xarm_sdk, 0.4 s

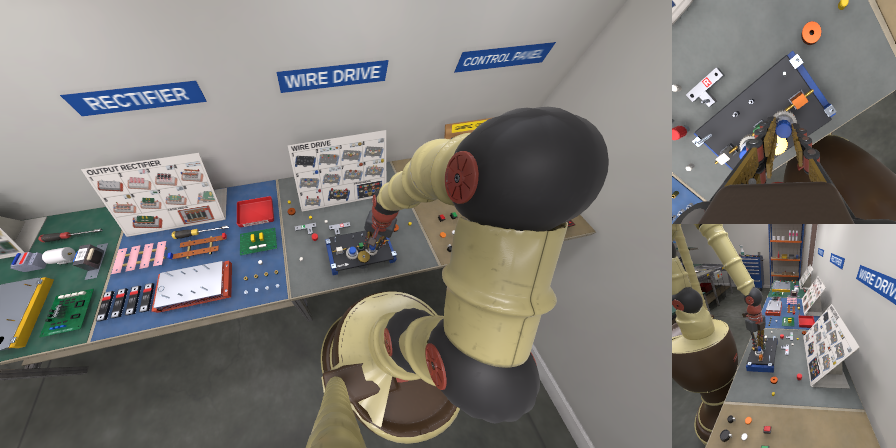R 369 -49 955, 0 0 -100, -59 -81 0, 24. Base. Camera 39 176 1730, 50 -12 -86, -23 -97 0
arm.set_servo_cartesian([368.6, -48.7, 954.9, -179.9, 0.1, -36.0])
arm.set_gripper_position(154)
base.move(0.0, 0.0, 0.0)

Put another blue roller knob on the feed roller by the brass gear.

arm.set_servo_cartesian([368.2, -49.2, 952.5, -180.0, 0.1, -83.0])
arm.set_gripper_position(97)
base.move(0.1, 0.0, 0.0)
